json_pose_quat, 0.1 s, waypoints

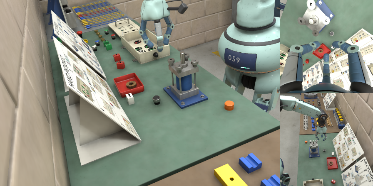R 497 -85 224, 0 0 -100, 98 -17 0, 39, tips 0 -29 147, 23 14 147, -23 14 147. Base. Camera 1046 455 546, -52 -65 -55, -71 69 -15
{"arm": {"position": [0.497, -0.085, 0.224], "rotation": [0.001, 0.766, 0.643, -0.001], "gripper": 0.039, "thumb": [0.000, -0.029, 0.147], "index": [0.023, 0.014, 0.147], "middle": [-0.023, 0.014, 0.147]}, "base": [0.000, 0.000, 0.000]}

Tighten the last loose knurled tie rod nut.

{"arm": {"position": [0.496, -0.082, 0.225], "rotation": [0.001, 0.737, 0.676, -0.001], "gripper": 0.034, "thumb": [0.000, -0.029, 0.146], "index": [0.017, 0.010, 0.145], "middle": [-0.017, 0.010, 0.144]}}
